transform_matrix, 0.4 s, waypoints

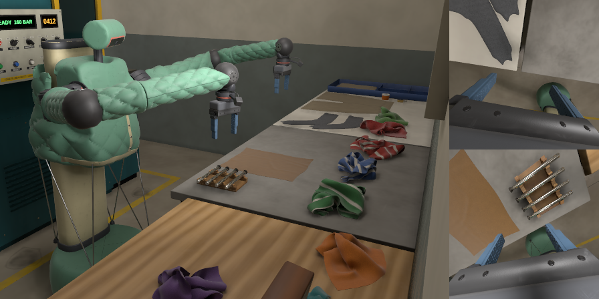R 736 -65 955, 0 0 -100, -26 -96 1, 86. L 653 645 996, 0 0 -100, 0 -100 0, 110. Base. Camera 1479 -1346 1393, -47 82 -32, 86 51 2
right matrix: 0.964 -0.265 -0.004 0.736 -0.265 -0.964 -0.004 -0.065 -0.003 0.005 -1.000 0.955; gripper: 0.086
left matrix: 1.000 0.000 -0.002 0.653 0.000 -1.000 0.000 0.645 -0.002 0.000 -1.000 0.996; gripper: 0.110
base: 0.000 0.000 0.000

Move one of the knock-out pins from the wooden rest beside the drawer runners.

right matrix: 0.819 -0.574 0.000 0.734 -0.574 -0.819 -0.005 -0.089 0.003 0.004 -1.000 0.934; gripper: 0.072
left matrix: 1.000 0.000 -0.001 0.653 0.000 -1.000 0.000 0.645 -0.001 0.000 -1.000 0.996
